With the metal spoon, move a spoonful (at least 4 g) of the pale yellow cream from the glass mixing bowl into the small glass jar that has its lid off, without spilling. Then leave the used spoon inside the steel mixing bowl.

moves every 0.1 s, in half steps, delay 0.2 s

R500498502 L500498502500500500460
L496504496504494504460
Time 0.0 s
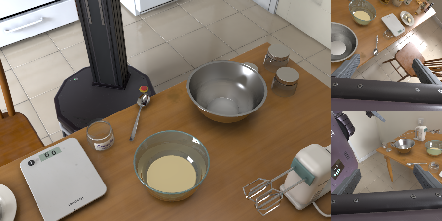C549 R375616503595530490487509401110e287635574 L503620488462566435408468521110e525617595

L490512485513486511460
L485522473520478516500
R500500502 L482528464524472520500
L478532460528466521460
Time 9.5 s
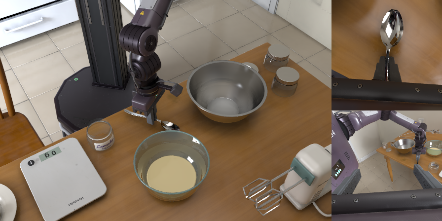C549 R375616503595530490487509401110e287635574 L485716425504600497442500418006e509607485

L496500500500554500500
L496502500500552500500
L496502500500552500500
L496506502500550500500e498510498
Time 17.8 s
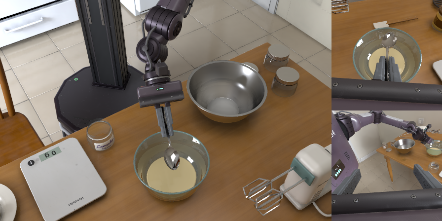C549 R375616503595530490487509401110e287635574 L498686387522561424402511481006e524614500

L500530504551500491500
L500538502555500505500
L500538500547498509500
L502534500537498506500e408504447
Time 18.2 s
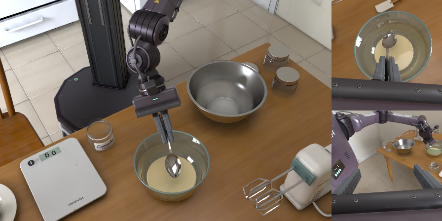C549 R375616503595530490487509401110e287635574 L498694387525585454403524490001e511614487

L502532498531500505500e395508450
L503524492516500502500e412516467
L505522487e438522484
L507518487494500499500
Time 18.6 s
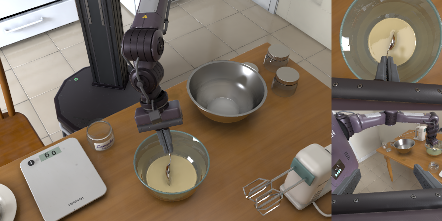C549 R375616503595530490487509401110e287636574 L498701385522593470403522494001e492616477

L505512487488500497500
L507502491480500496500
L507488491469500495500
L507476491463500494500
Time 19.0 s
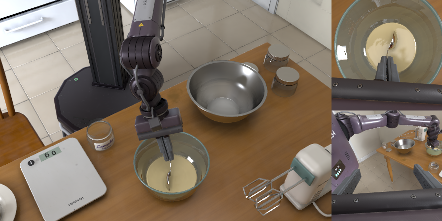C549 R374616503595530490487509401110e287636574 L499703382524589461403523492001e495617479

L503474492463500494500
L501468494455500492500
L500458496439500488500
L499454506437500488500
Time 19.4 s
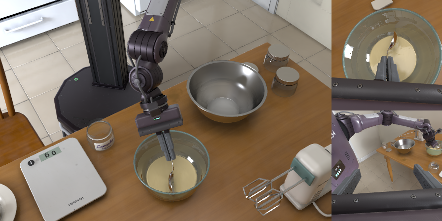C549 R375616503595530490487509401110e287636574 L500696379530568433405525483001e510616486

L498464516453500493500
L498474522474500497500
L496480522494500499500
L494482521508500501500
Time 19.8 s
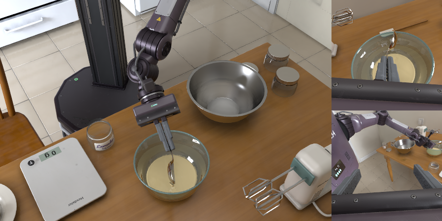C549 R375616503595530490487509401110e287636574 L499690382533544416406524476001e519616494

L496488519514500503500
L497494514514500503500
hold
L500496502502500502500
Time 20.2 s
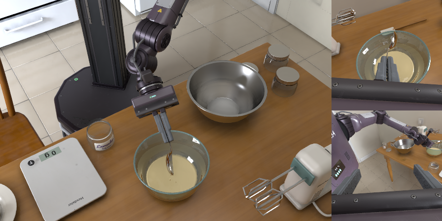C549 R375616503595530490487509401110e287636574 L498688385532551420406525478001e521614496

hold
hold
hold
hold
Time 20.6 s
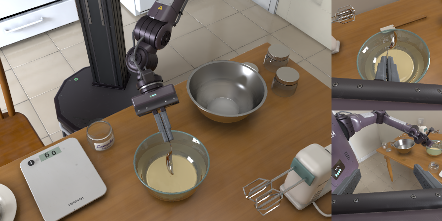C549 R375616503595530490487509401110e287636574 L499688385532553421405524478001e521614496

L498498504
hold
hold
hold
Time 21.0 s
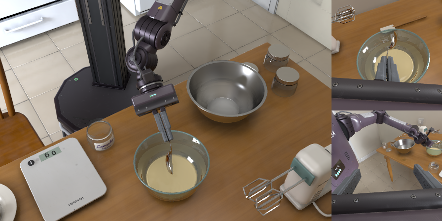C549 R375616503595530490487509401110e287636574 L498688386532553421405524478001e521614496

hold
hold
L500496502
hold
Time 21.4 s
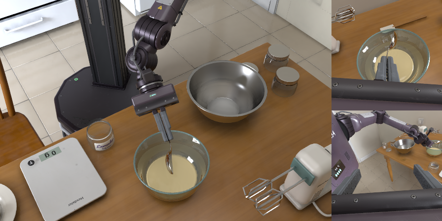C549 R375616503595530490487509401110e287636574 L498688386532553421405524478001e521614496

hold
hold
hold
hold
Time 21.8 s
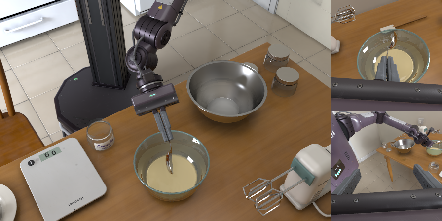C549 R375616503595530490487509401110e287636574 L498687386532553421405524478001e521614496

hold
hold
hold
hold
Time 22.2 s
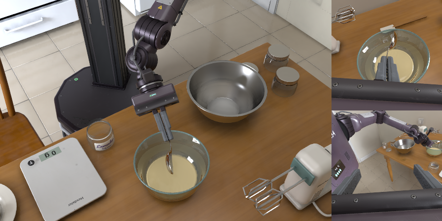C549 R375616503595530490487509401110e287636574 L498687386532553421405524478001e521614496

hold
hold
hold
hold
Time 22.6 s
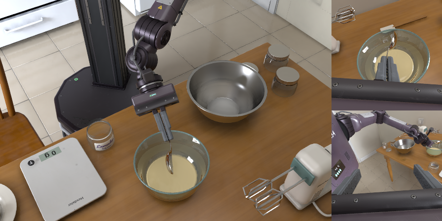C549 R375616503595530490487509401110e287636574 L498687386532553421405524478001e521614496

hold
hold
hold
hold
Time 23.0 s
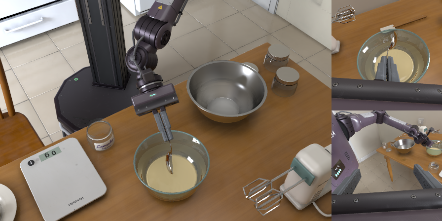C549 R375616503595530490487509401110e287636574 L498687386532553421405524478001e521614496

hold
hold
hold
hold
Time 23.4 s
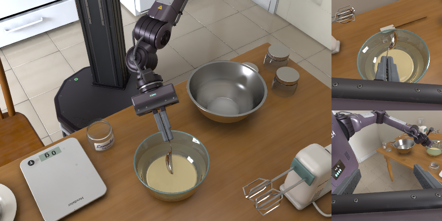C549 R375616503595530490487509401110e287636574 L498687386532553421405524478001e521614496

hold
hold
hold
hold
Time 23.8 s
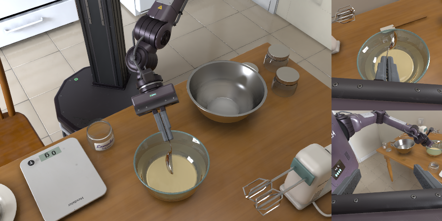C549 R375616503595530490487509401110e287636574 L498687386532553421405524478001e521614496

hold
hold
hold
hold
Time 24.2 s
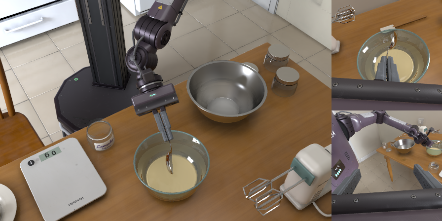C549 R375616503595530490487509401110e287636574 L498687386532553421405524478001e521614496

hold
hold
hold
hold
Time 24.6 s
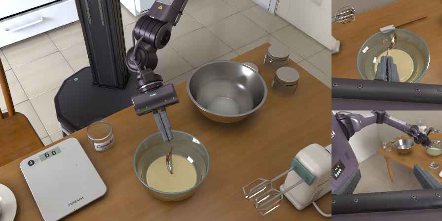C549 R375616503595530490487509401110e287636574 L498687386532553421405524478001e521614496

hold
hold
hold
hold
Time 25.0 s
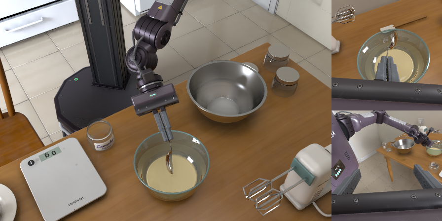C549 R375616503595530490487509401110e287636574 L498687386532553421405524478001e521614496

hold
hold
L502496502520490498500
L506494503540478496500
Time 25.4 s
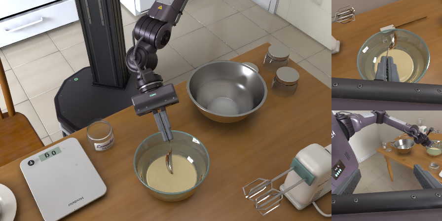C549 R375616503595530490487509401110e287636574 L498687386532553421405524478001e521614496

L506500503550484495500
L506512503554496493500
L508520501552504493500
L508526497548508493500
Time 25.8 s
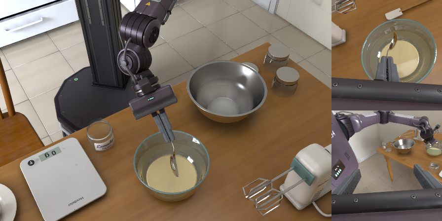C549 R375616503595530490487509401110e287636574 L500689386541574447409536480001e509614485

L508528497538508494500
L506530497528506495500
L506528497520504496500
L504528502510504495500
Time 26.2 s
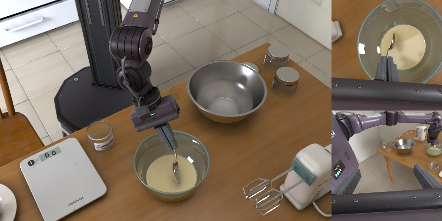C549 R375616503595530490487509401110e287636574 L502696384542585469410543497001e489616476

L502526504502504496500
L505520506
L503510508496500498500
L501506508
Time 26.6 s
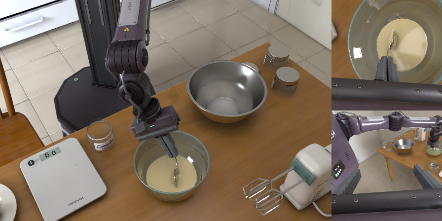C549 R375616503595530490487509401110e287636574 L502702384543586471411546502001e479621475

hold
hold
L503502506
hold
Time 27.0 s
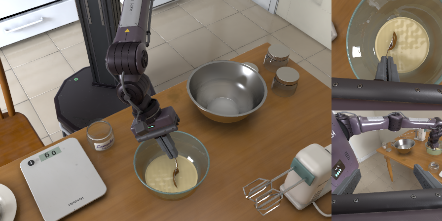C549 R374616504595530490487509401110e287636574 L502702384544585470411546501001e482621475

hold
hold
L503502508502500502529
hold
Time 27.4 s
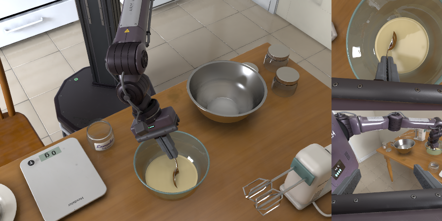C549 R374616504595530490487509401110e287636574 L502702384544585470411546501001e482621475

hold
hold
hold
hold
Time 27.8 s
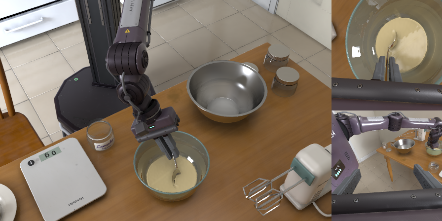C549 R375616503595530490487509401110e287636574 L502703384544585470411546502022e482621475

hold
hold
L500496504
hold
